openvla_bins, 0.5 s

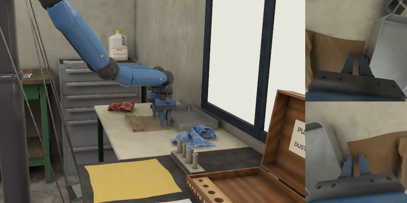R 61 107 1629, -2 97 22, -97 4 -25, 20. L 25 72 1778, -1 97 23, 97 -4 25, 20. Base. Camera 1289, 1 -97 -23

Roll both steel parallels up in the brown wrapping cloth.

128 131 129 128 128 128 54 129 130 129 128 128 128 54 128 128 128
